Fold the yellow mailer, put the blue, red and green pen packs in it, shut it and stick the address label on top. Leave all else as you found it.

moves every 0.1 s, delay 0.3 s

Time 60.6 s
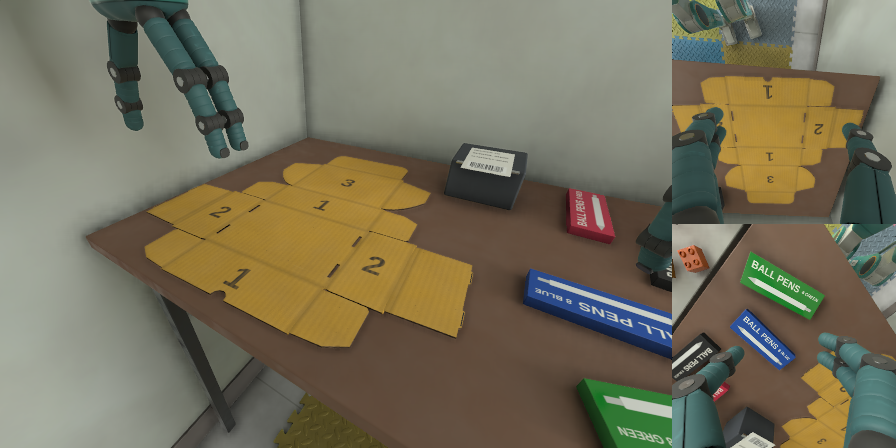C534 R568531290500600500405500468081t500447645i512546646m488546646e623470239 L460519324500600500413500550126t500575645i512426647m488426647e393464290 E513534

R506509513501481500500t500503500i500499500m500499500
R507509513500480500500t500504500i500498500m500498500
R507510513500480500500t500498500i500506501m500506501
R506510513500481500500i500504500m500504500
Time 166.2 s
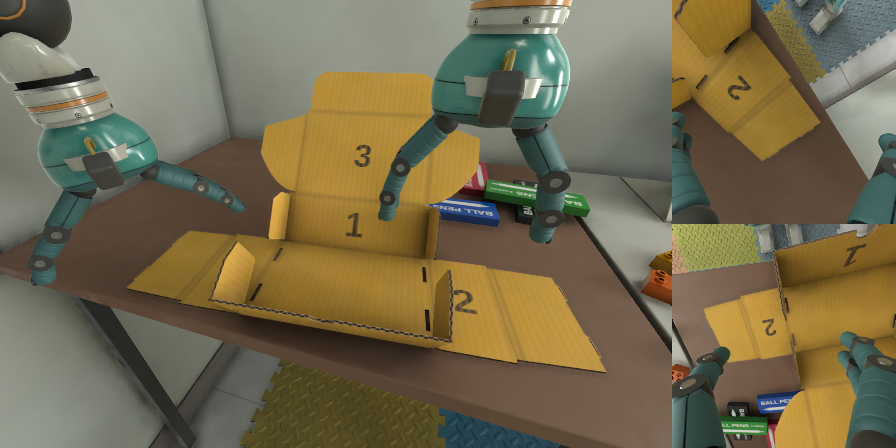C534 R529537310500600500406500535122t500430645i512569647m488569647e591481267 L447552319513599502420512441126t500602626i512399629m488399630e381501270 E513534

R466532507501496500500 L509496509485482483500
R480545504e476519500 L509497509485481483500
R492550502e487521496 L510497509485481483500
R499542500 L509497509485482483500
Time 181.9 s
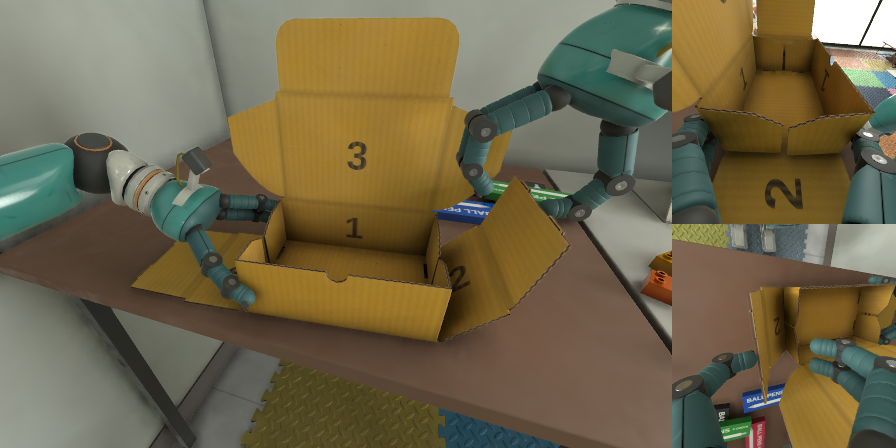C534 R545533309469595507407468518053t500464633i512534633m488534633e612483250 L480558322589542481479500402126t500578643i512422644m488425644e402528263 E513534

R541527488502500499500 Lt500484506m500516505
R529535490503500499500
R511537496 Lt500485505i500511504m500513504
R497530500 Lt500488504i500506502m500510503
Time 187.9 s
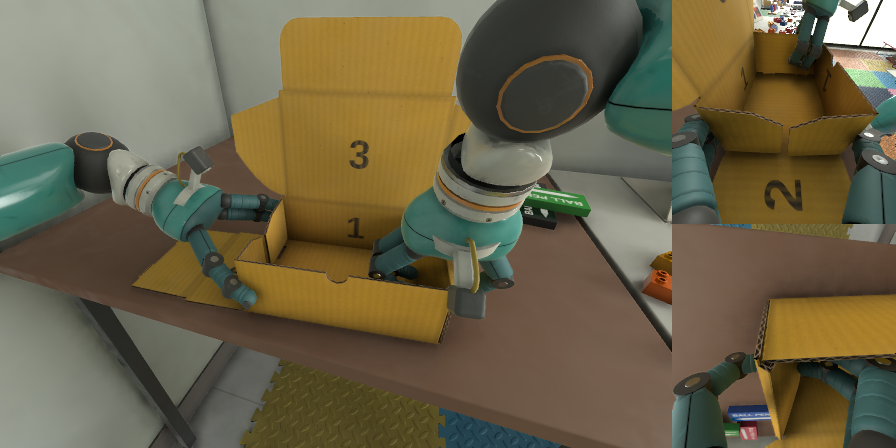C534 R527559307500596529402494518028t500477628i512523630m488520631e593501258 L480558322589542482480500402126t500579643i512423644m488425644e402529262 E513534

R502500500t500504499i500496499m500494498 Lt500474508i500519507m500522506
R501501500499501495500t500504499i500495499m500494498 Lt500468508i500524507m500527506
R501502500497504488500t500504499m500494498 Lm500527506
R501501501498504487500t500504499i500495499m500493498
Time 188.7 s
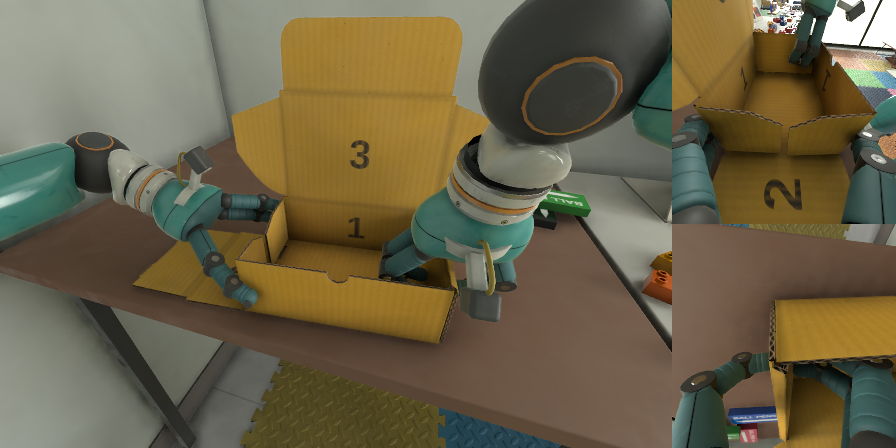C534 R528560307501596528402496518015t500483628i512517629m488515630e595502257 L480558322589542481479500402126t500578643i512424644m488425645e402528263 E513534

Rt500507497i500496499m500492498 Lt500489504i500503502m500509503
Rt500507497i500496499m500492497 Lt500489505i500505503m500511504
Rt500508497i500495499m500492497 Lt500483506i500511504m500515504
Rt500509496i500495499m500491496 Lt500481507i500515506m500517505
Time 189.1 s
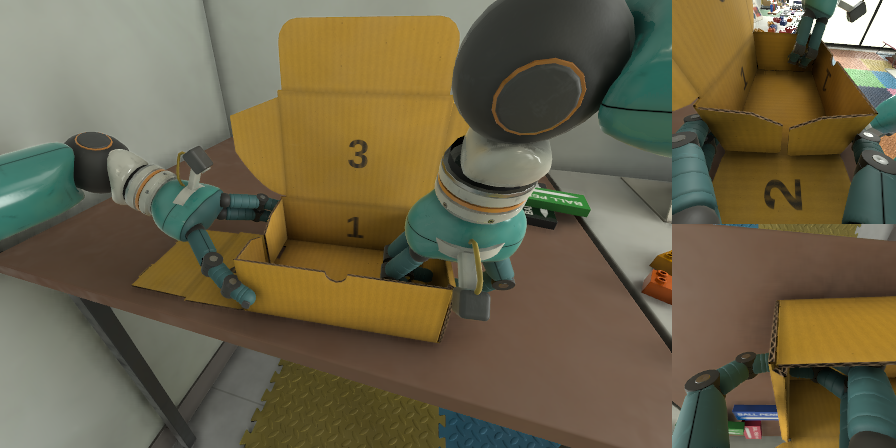C534 R529560307506596527402500519007t500487627i512512628m488511629e592501259 L480558322589542482480500402126t500579643i512422644m488425644e402528263 E513534

Rt500510495i500494498m500490495 Lt500477507i500519506m500520505
Rt500510494m500489494 Lt500470508i500523507m500526506
Rt500511494i500493497m500488494 Lt500469508i500524507m500527506
Rt500512493 Lt500479506i500515505m500518505
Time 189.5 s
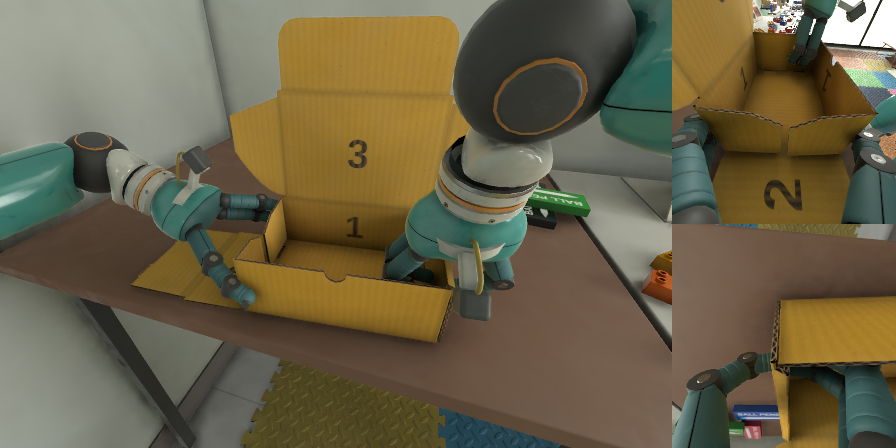C534 R529560307506596527402500519005t500488628i512511629m488510630e592501259 L480558322589542481480500402126t500579643i512422644m488425644e402528263 E513534

Lt500494502i500504502m500505502
Lt500501499i500498499m500499500
Rt500513492i500492496m500487493 Lt500502499i500497499m500498500
Lt500503498i500497498m500497500
Rt500514491i500491495m500486492 Lt500504498i500496498m500496499
Rt500512492i500493496m500487492 Lt500513491i500485490m500484489
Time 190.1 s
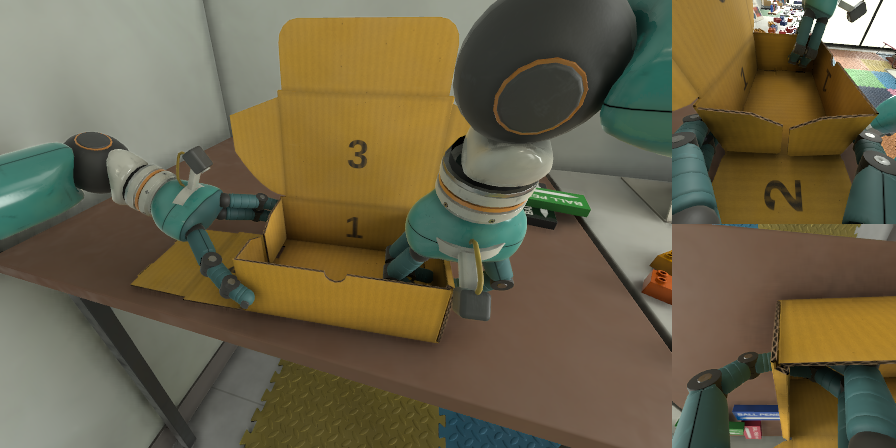C534 R529560307505596527402500519004t500489628i512510629m488509631e592501259 L480558322589542482480500402126t500580642i512421643m488423644e402528263 E513534

Rt500509494i500495497m500489494 Lt500513491i500479487m500484489
Li500485491
Li500496497m500495496
R500500500 Li500505502m500499499
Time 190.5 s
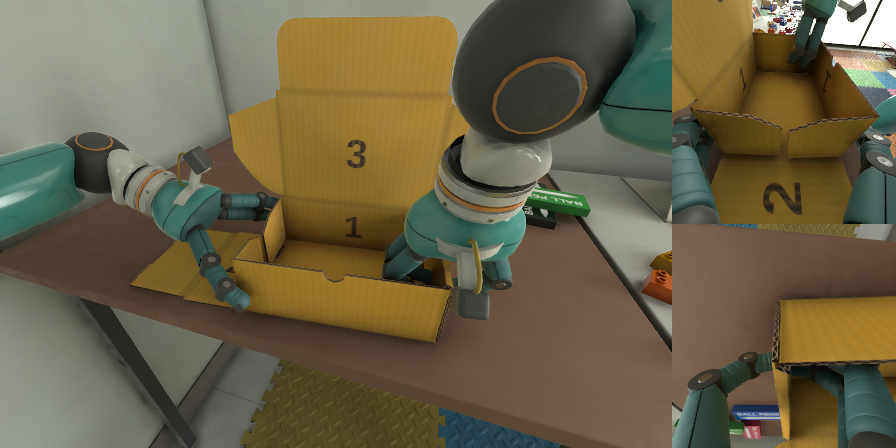C534 R528560307505596527402500519004t500489628i512510630m488509631e592501259 L480558322589542481479500402126t500588637i512412638m488414639e402528263 E513534

hold
hold
hold
L499500501
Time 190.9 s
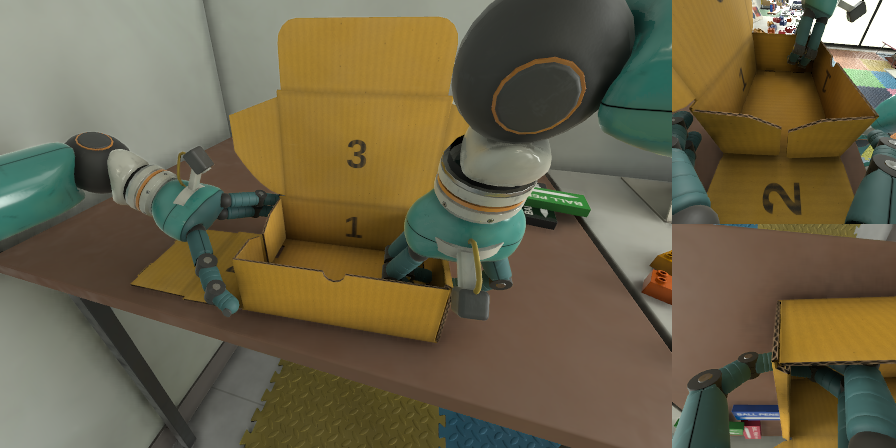C534 R528560307505596527402500519004t500489628i512510630m488509631e592501259 L480558322589542481479500402126t500595632i512405633m488406634e402528263 E513534

L498499502500499500500
L493497503
L481492505501499502500
L471486506501500504500
L470481504501500505500
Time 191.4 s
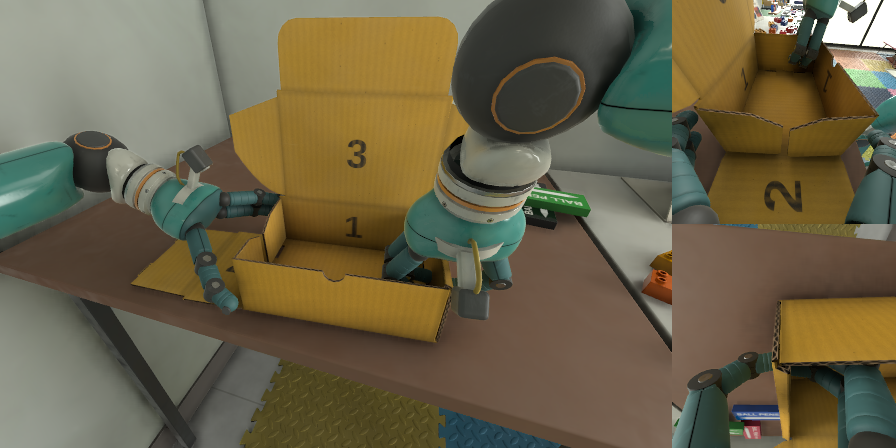C534 R528560307505596527402500519004t500489628i512510630m488509631e592501259 L480558322589542482480500402126t500595631i512407634m488406634e402528263 E513534

L474478501501500507500
L479473495502500509500
L485471492502500509500
L493482494501500506500
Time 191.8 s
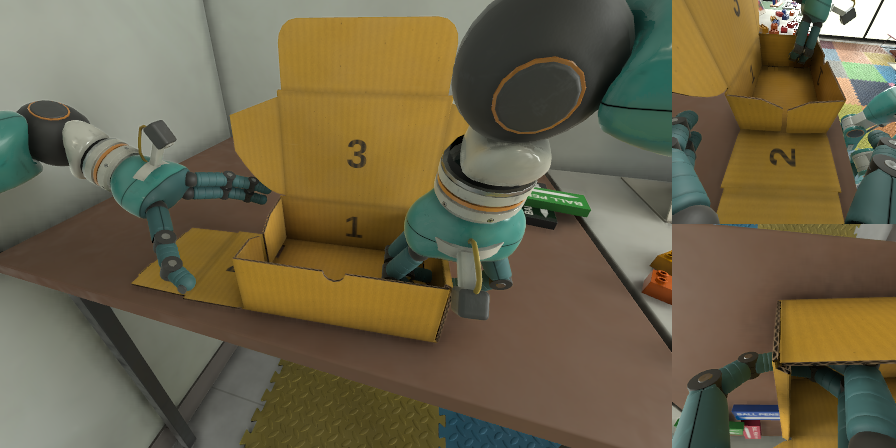C534 R528560307505596527402500519004t500489628i512510630m488509631e592501259 L468551324586548483481500402126t500595631i512407634m488406634e396524263 E513534

hold
L500500500
hold
hold
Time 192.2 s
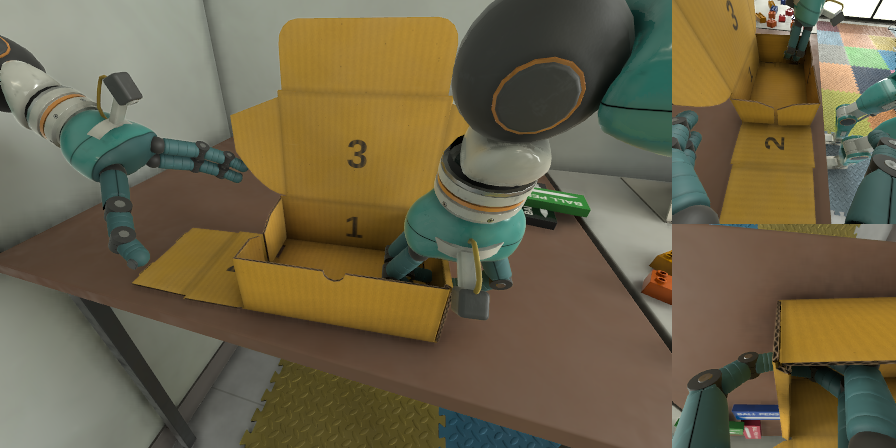C534 R528560307505596527402500519004t500489628i512510630m488509631e592501259 L463542322580558485481501402126t500595631i512407634m488406634e387517262 E513534

hold
hold
Ri500495498m500489493 L500501499
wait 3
Lt500498501i500500501m500501501
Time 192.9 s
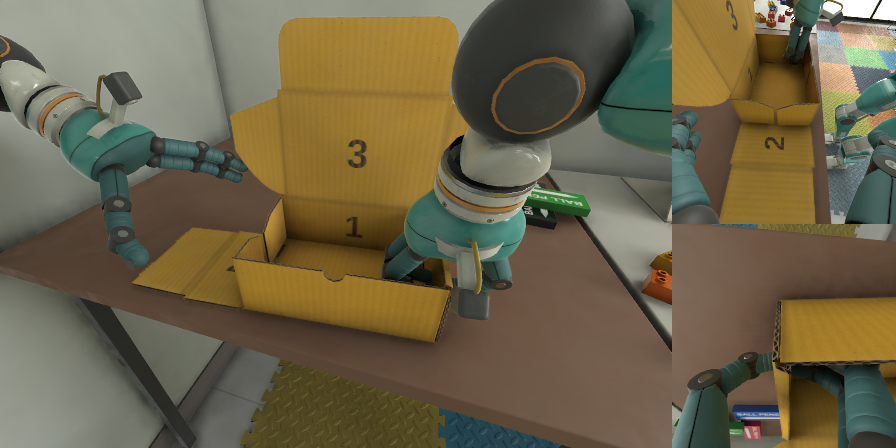C534 R528560307505596527402500519004t500489628i512510630m488509631e592501259 L462542322580557485481500402126t500595631i512407634m488406634e387517262 E513534

Lt500493505i500505504m500506504
Lt500487510i500513509m500513509
Lt500483512i500517511m500517511
Lt500485509i500515509m500515509
Lm500510506
hold
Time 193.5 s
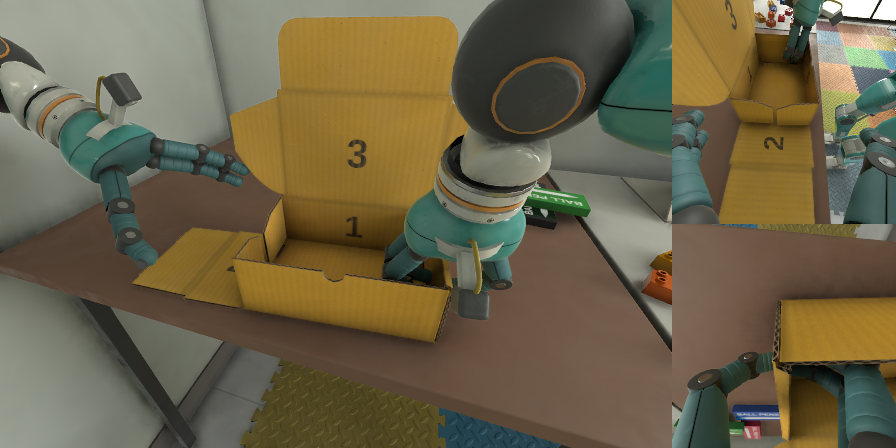C534 R528560307505596527402500519004t500489628i512510630m488509631e592501259 L462542322580557485481501402126t500587638i512414639m488413639e387518262 E513534

Lt500499501
Lt500499501i500502501m500502501
L503498500504503503500t500491500i500510500m500510500
L507495499510507508500t500488500i500512500m500512500
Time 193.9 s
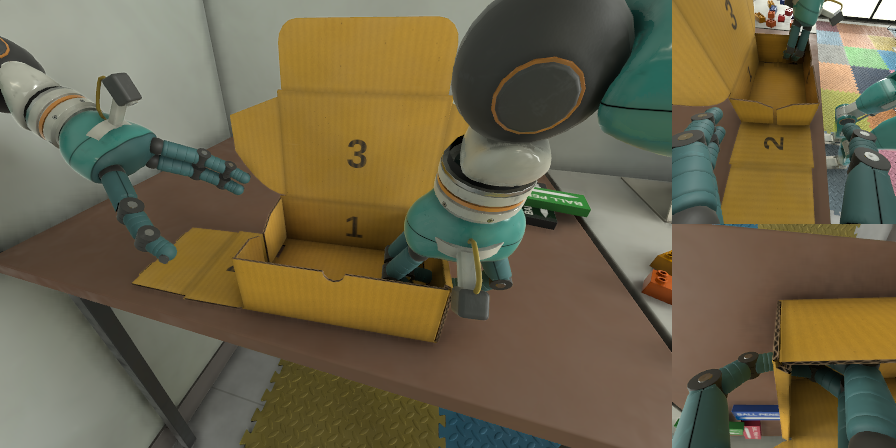C534 R528560307505596527402500519004t500489628i512510630m488509631e592501259 L462542322580557485481501402126t500575645i512426646m488425646e387517262 E513534

L509493499513509511500t500489500i500511500m500511500
L509493499514510511500t500492500i500511500m500510500
L509493499514510511500t500493500i500511500m500511500
L509493498515510511500t500494500i500511500m500511500
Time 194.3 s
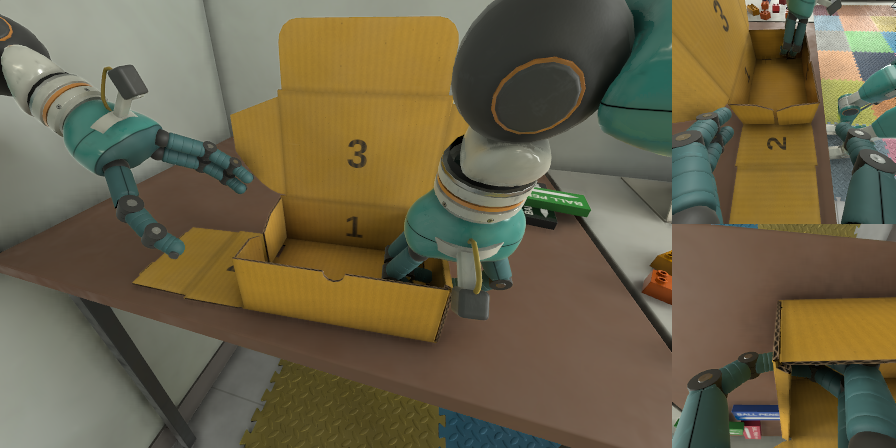C534 R528560307505596527402500519004t500489628i512510630m488509631e592501259 L464541322575565485474508404112t500565646i512436647m488436647e387516264 E513534

L510493498515510511500t500494500i500511500m500510500
L510493498514510511500t500493500i500511497m500511498
L510493499514510511500t500493500i500511493m500511494
L509493498514510511500t500492500i500512487m500512489
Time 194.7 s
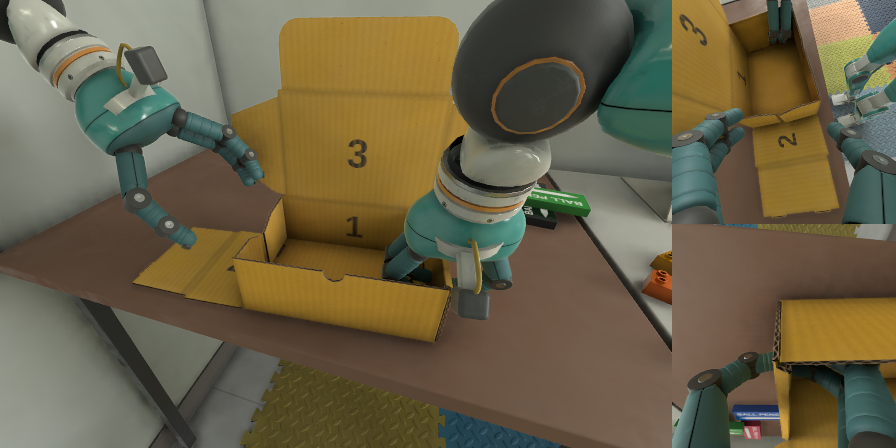C534 R528560307505596527402500519004t500489628i512510630m488509631e592501259 L468539321561579491457523412091t500557646i512449647m488448647e387511269 E513534

L509493498514510511500t500492497i500512486m500512485
L510493498515510511500t500491494i500504493m500509489
L510493498515510511500t500491491i500503496m500503494
L509494498514509511500t500490488i500502498m500501498
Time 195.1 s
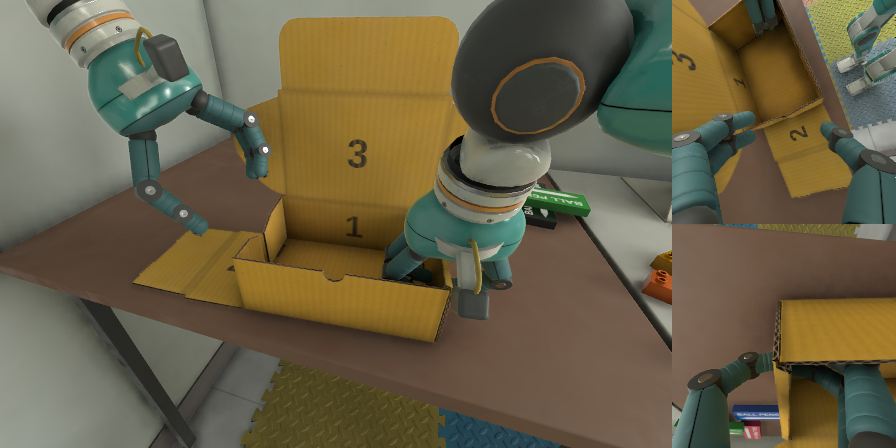C534 R528560307505596527402500519004t500489628i512510630m488509631e592501259 L472536321546589501440531426067t500549646i512464638m488463639e389507274 E513534

L511496499512511510500t500489492i500502498
L514498501508515508500t500491499i500506497m500506498
L517501504505517507500t500501500i500501500m500501500
L518503505502519507500t500501496
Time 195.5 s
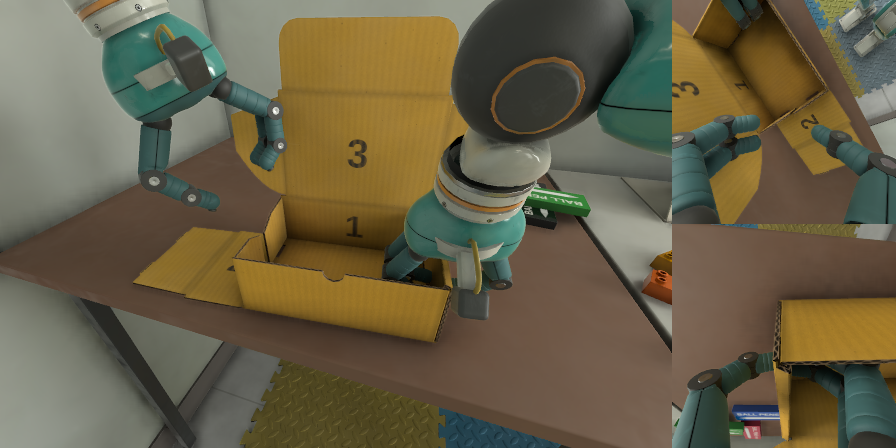C534 R528560307505596527402500519004t500489628i512510630m488509631e592501259 L476533320532594515425534443049t500536635i512469631m488469631e393503280 E513534

L520503505501520506500t500500495i500498501m500498501
L520503505501520506500t500497498i500503499m500503499
L519503505501520506500t500499499i500499500m500499500
L519503506500520506500t500496498i500502499m500502499
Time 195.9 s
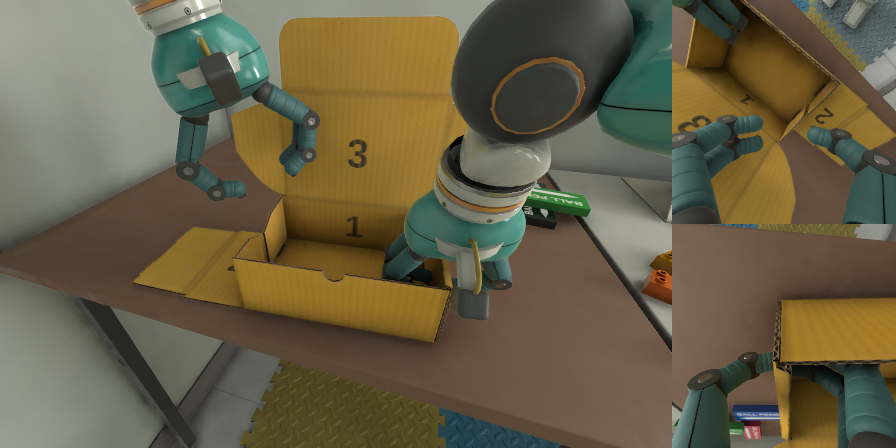C534 R528560307506596527402500519004t500489628i512510630m488509631e592501259 L483534322525596514410528468044t500532631i512471630m488471630e401500286 E513534

L519504506500519506500t500501500i500498501m500498501
L520504505501519506500t500501500
L520503505501520505500
L520503505501520505500i500499500
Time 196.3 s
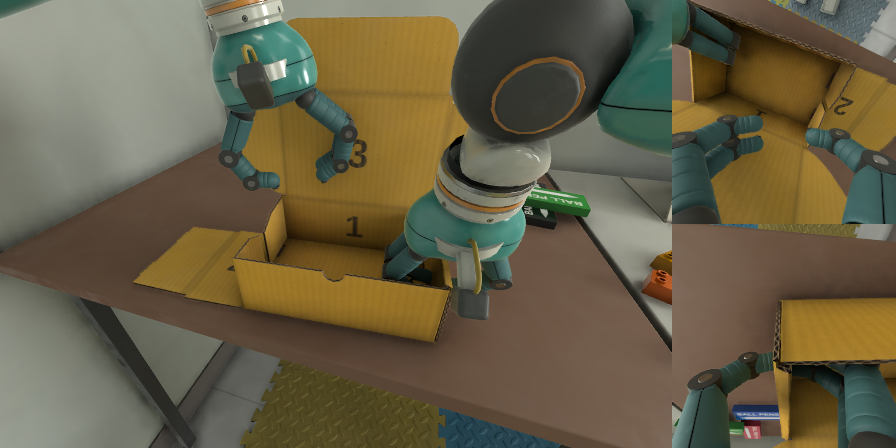C534 R528560307506596527402500519004t500489628i512510630m488509631e592501259 L491535324519598508402520497040t500529629i512472630m488472630e411497293 E513534

L522504503501516505500m500499500
Ri500496498m500488492 L527505500501511504500
L532505496501506502500
L536506493
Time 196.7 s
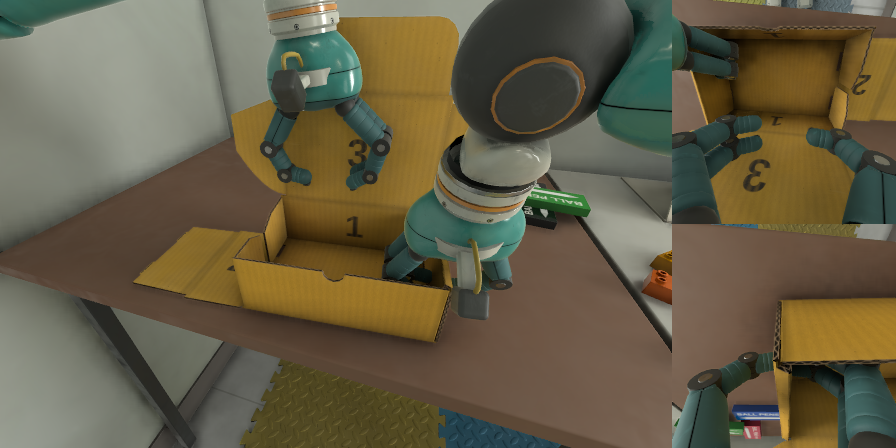C534 R528560307506596527402500519004t500489628i512510630m488509631e592501259 L500537326513599504404511526043t500531630i512470631m488471631e423494297 E513534

L535509493
L532514494
L523512495
L510506498
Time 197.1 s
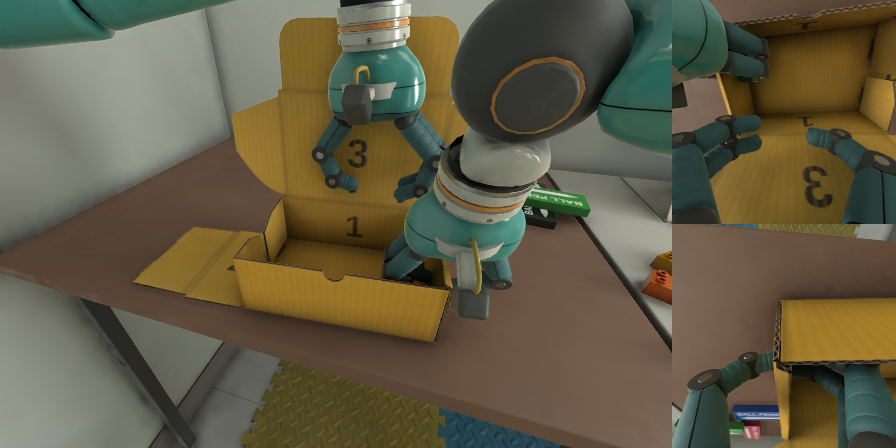C534 R528560307505596527402500519004t500489628i512511630m488509631e592501259 L514539324510599504406508533043t500531630i512470631m488470631e436494299 E513534

hold
hold
L500501500
Rt500507496i500498500m500490494 L500507500
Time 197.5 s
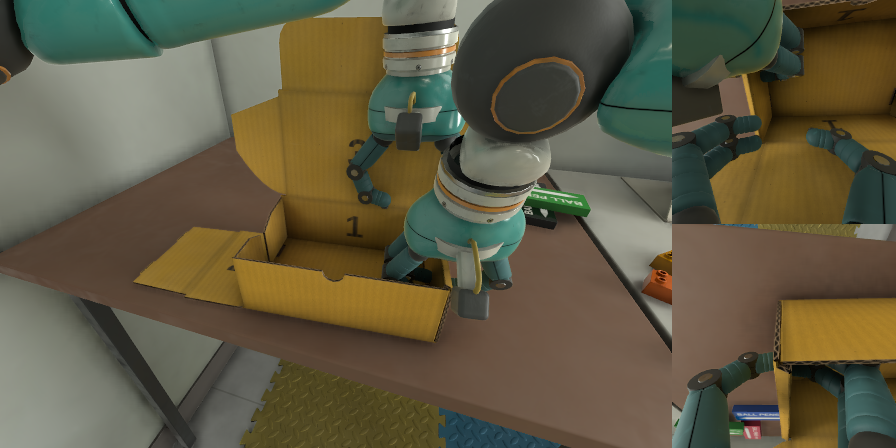C534 R528560307505596527402500519004t500489628i512511630m488509631e592501259 L522543323510599504406508533043t500531630i512470631m488470631e445495298 E513534

Rt500505497i500500501m500491494 L499515500
Rt500504498m500492495 L498517500
Rt500503499i500501501m500493496 L498514500
Rt500503498 L498512500
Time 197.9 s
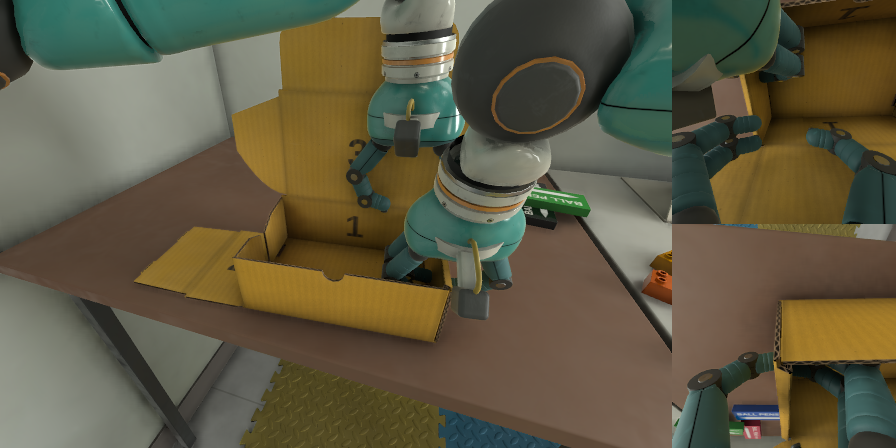C534 R528560307505596527402500519004t500489628i512511630m488509631e592501259 L522545323510599504406509533043t500531630i512470631m488470631e445496298 E513534

Rm500494496 L498516501i500499501
L498516500
Ri500499499 Li500498503
Rt500503499 Li500498504m500498503
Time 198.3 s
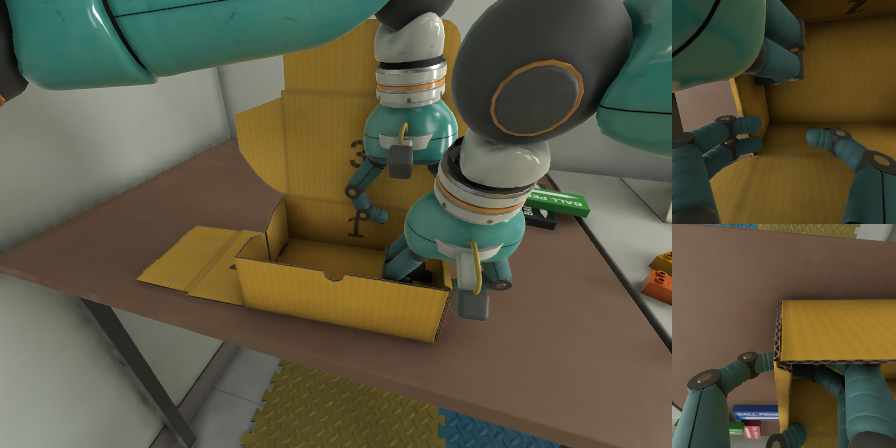C534 R529560307506596527402500519006t500488629i512512631m488509631e592501259 L522549323512599504406510533043t500531630i512471629m488471629e444499297 E513534

Rt500502499m500494496 Lm500498504
Rt500504499m500493495 L498510500500500504500i500498505
Rt500508496i500495497m500489493 L498499500i500497505m500497504
Rt500513492i500490495m500485490 L495485501
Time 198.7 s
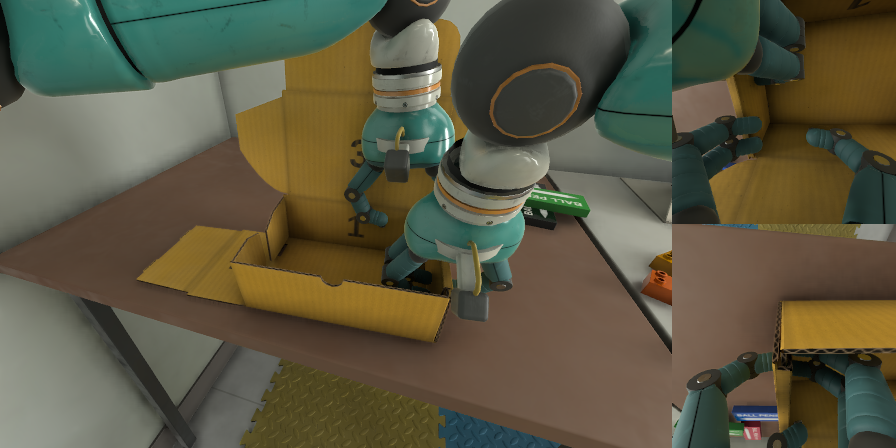C534 R529560307506596527402500519006t500488628i512512631m488510631e592501259 L522550323514599504407512533042t500531630i512471628m488471628e443499297 E513534

Rt500514491i500490494m500485489 L482472504i500498503m500498503
Rt500513492i500491495m500485490 L466465507i500501499m500501499
Rt500510495i500494497m500487492 L455472506500499501500i500502498
L452481503499498501500m500502498
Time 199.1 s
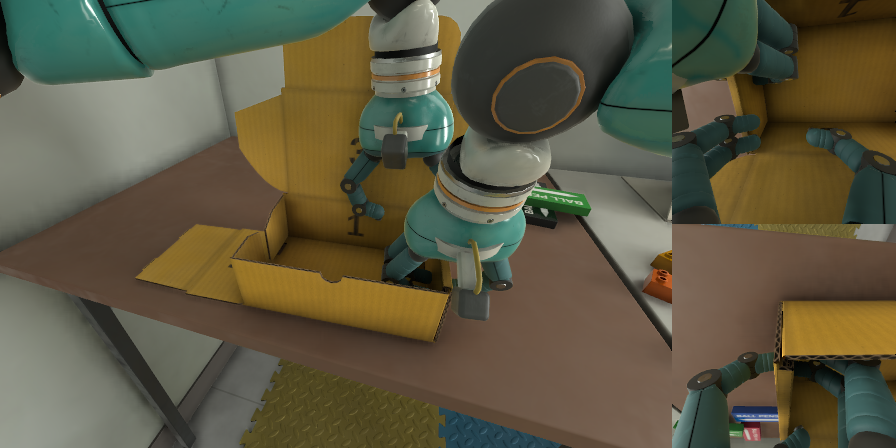C535 R528560307505596527402500519005t500489628i512511631m488510631e592501259 L520545323512599503406510534045t500531630i512468633m488468632e443498297 E513534

L450490500498496501500
L447497498497495500500i500500499
L445500497496495500500
L445501497497495501500
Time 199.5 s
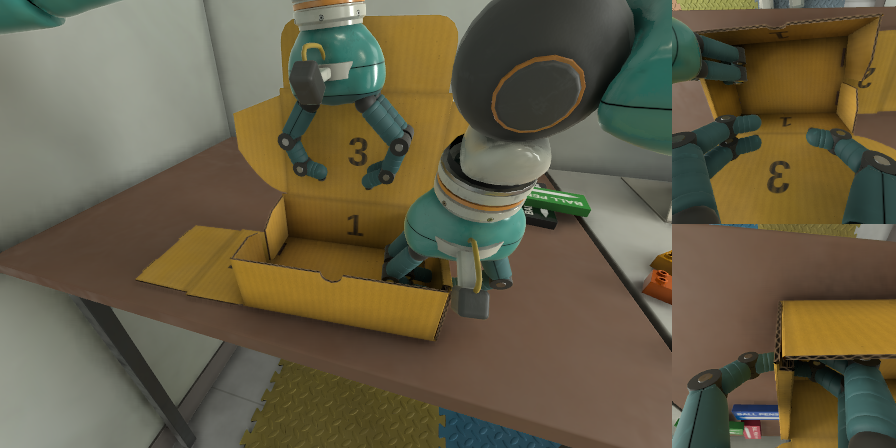C534 R528560307506596527402500519005t500489628i512511631m488510631e592501259 L500534325511599504405509531044t500531630i512470631m488470631e428493299 E513534

L446501496497495501500
L447502497497495500500
L450511501498497500500
L453523506
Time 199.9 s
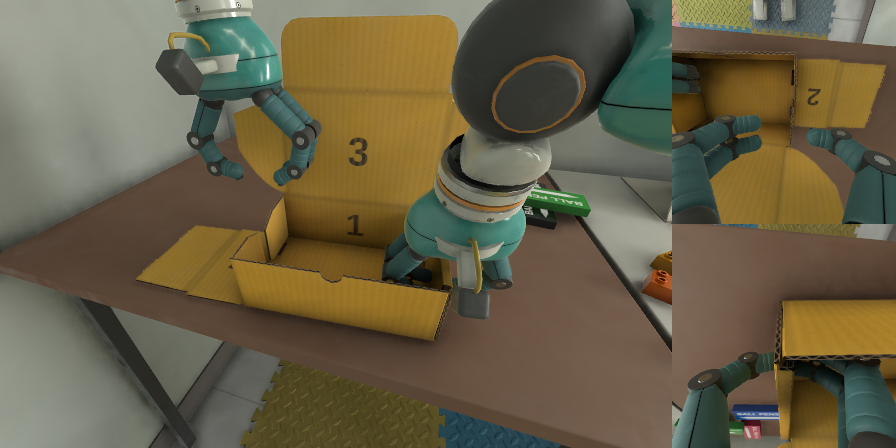C534 R528560307506596527402500519005t500489628i512511631m488510631e592501259 L477534324510599500403510523044t500531630i512470631m488470631e407493293 E513534

L456530508
L459533509
L469540507
L479544504
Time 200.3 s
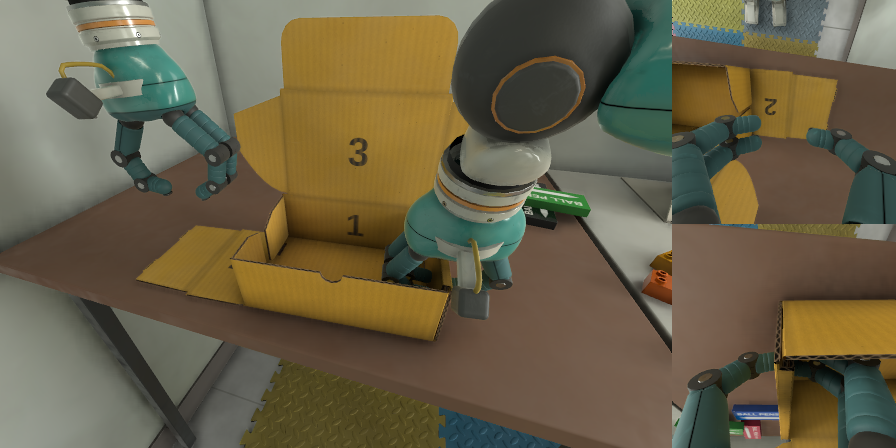C534 R528560307505596527402500519005t500489628i512511631m488510631e592501259 L455541325511599499403511520044t500531630i512470631m488470631e390492283 E513534

L489530501
L497511500
hold
hold
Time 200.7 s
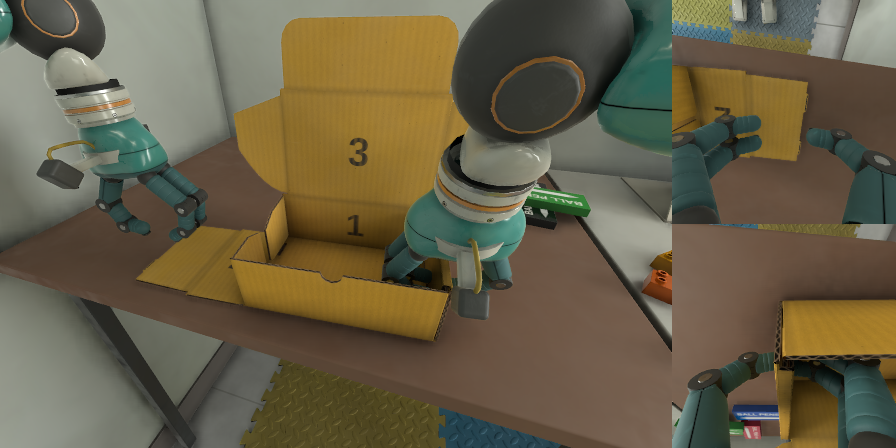C534 R529560307506596527402500519005t500489628i512511631m488510631e592501259 L443558327510599498403511520044t500531630i512470631m488470631e384495276 E513534

L500500500
hold
L501506502
L501518504499501500500
L501522504
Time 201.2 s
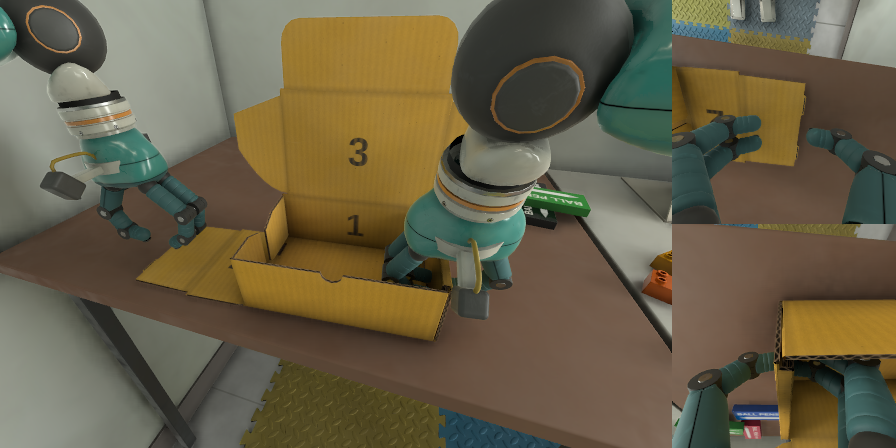C534 R529560307506596527402500519005t500489628i512511631m488510631e592501259 L443558328510599499403510520044t500531630i512470631m488470631e384496275 E513534

L501515503
L501507501
hold
hold
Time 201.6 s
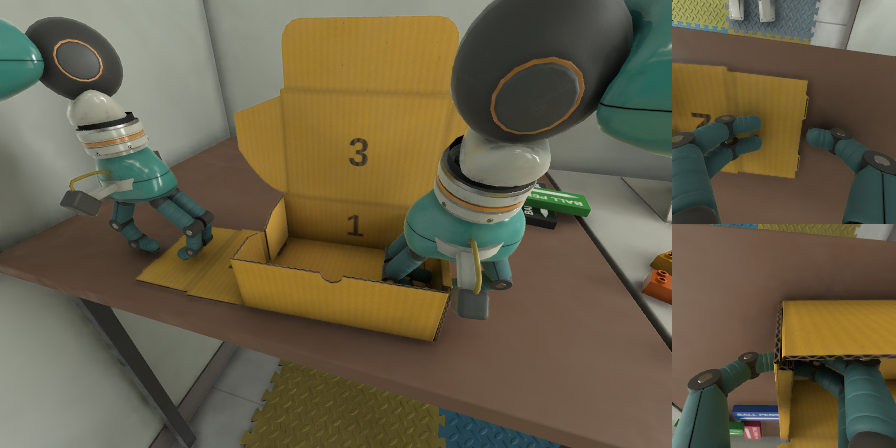C534 R528560307506596527402500519005t500489628i512511631m488510631e592501259 L443565329510599497403510521044t500531630i512470631m488470631e386499276 E513534

hold
Rt500509496i500493496m500487491 L499501500
L499503500
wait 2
L505502499t500501501
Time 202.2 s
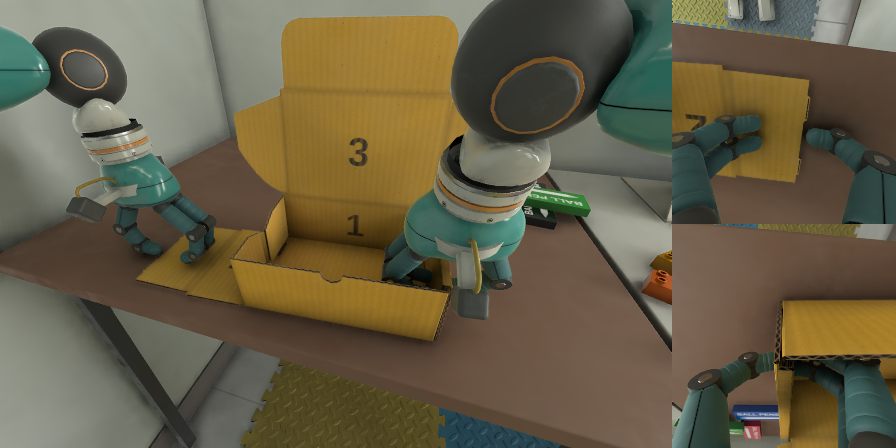C534 R528560307506596527402500519005t500489628i512511631m488510631e592501259 L443566329510599498403510521043t500531629i512470631m488470631e386500276 E513534

L509501498
L511501497t500501501
L510502497t500501501
Rt500510495m500486491 L508502498
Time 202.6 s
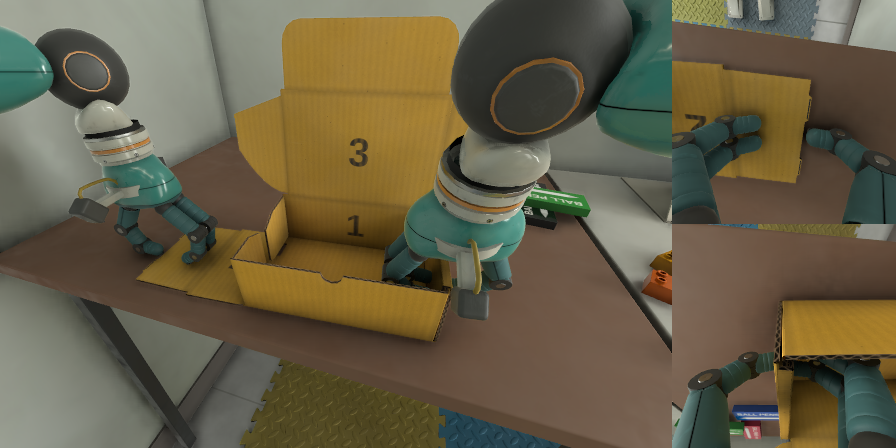C534 R529560307506596527402500519005t500489628i512511631m488510631e592501259 L444566329510599498403510520043t500531629i512470631m488470631e387500276 E513534

Rt500511494i500492495m500485490 Lt500497501
Rt500513493i500490494m500484489
Rt500513492m500484488 Lt500495501
L504502498t500494500
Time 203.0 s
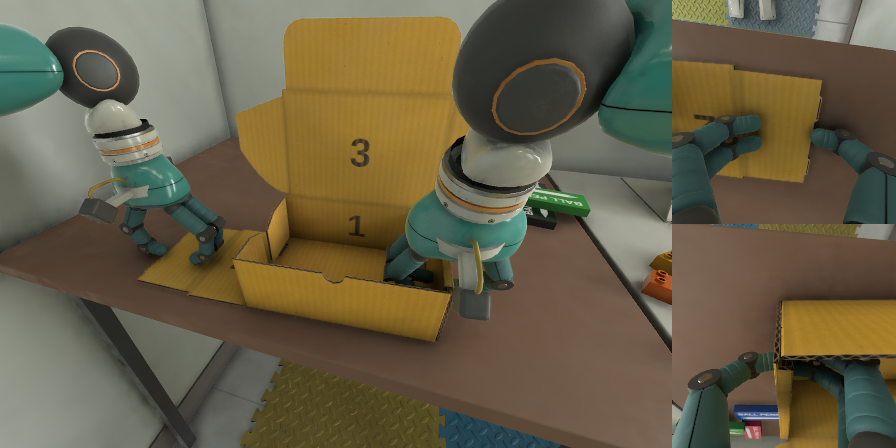C534 R529560307506596527402501519005t500489628i512511631m488509631e592501259 L446566329509600498403509520048t500535630i512470631m488470631e388501277 E513534

L506499498t500493500
L508495497t500493500
L508491498t500492499
L507487499t500490498
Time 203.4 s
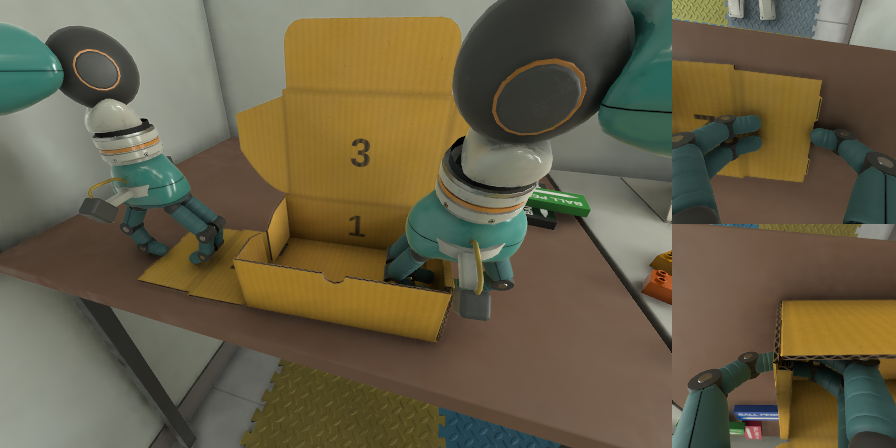C534 R529560307506596527402501519004t500489628i512510631m488509631e592501259 L446566329509600498402509520048t500535630i512470631m488470631e388501277 E513534

L507485499t500489497
L509486498t500489496
L511487497t500488495
L513487497
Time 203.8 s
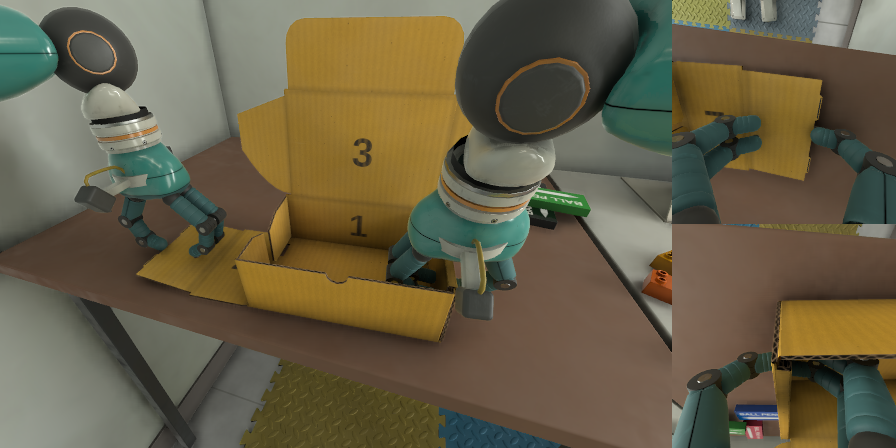C534 R529560307506596527402501520004t500488628i512510631m488509631e593501259 L447562328509600498403509520048t500535632i512470631m488470631e388500278 E513534

L515488497t500488495
L516490497
L517493496t500489497
L514495497499501498500
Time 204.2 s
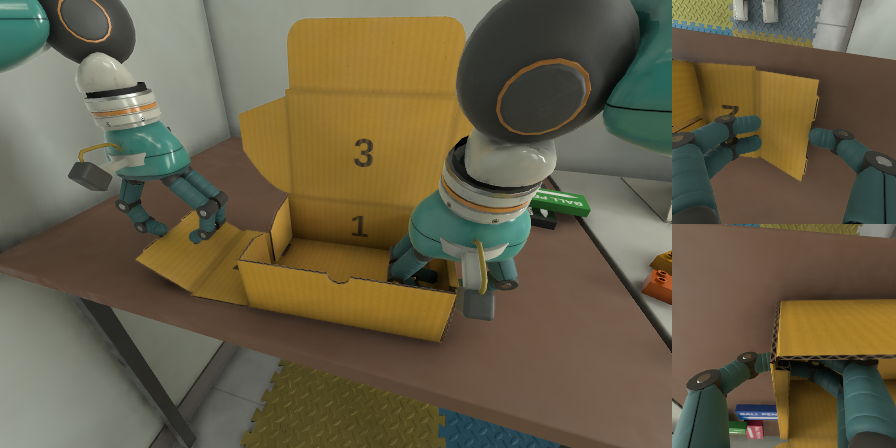C534 R530560307506596527402501520004t500488628i512510630m488508631e593501259 L450556328509600498402509520046t500533630i512470631m488470631e388498279 E513534

L496499501499501495500e492496496
L478505505498501491500t500496502
L472516506498500490500t500500503
Rt500513493i500492495m500486489 L478524505498500491500t500506503
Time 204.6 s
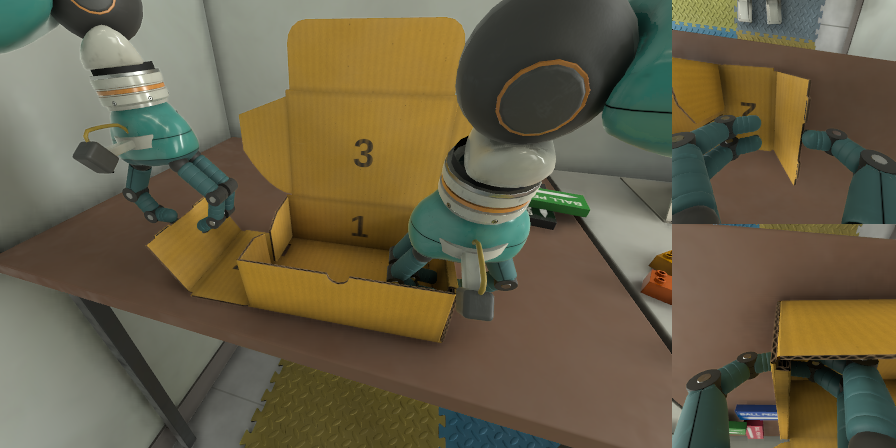C534 R529560307506596527402501520004t500488628i512510630m488509631e593501259 L454551327510599498403510521038t500525625i512470631m488470631e390497281 E513534

Rt500510495i500495496m500488491 L491524501498500494500t500508502
L503517499500500496500t500507501
L515510497
L523502495
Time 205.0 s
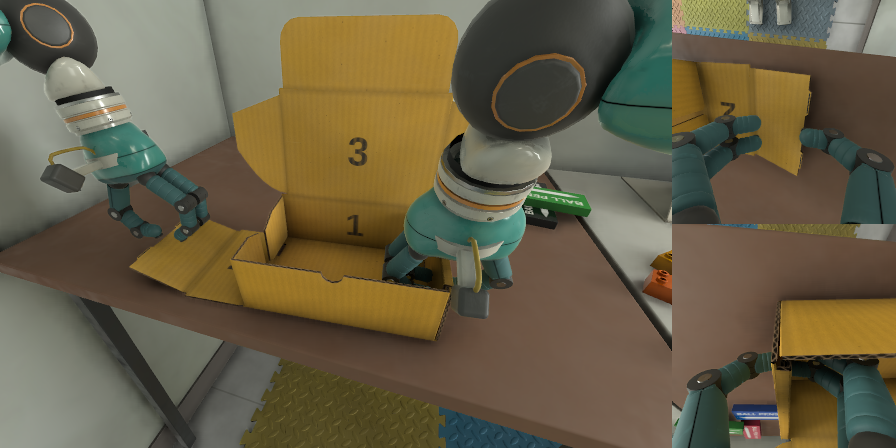C534 R528559307506596527402500519004t500488628i512510631m488509631e592501259 L444559329523597494405524520038t500525629i512470631m488470631e384497275 E513534

L524484495500500499500
L520469496499500498500
L519462496499500498500
L521462495499500498500
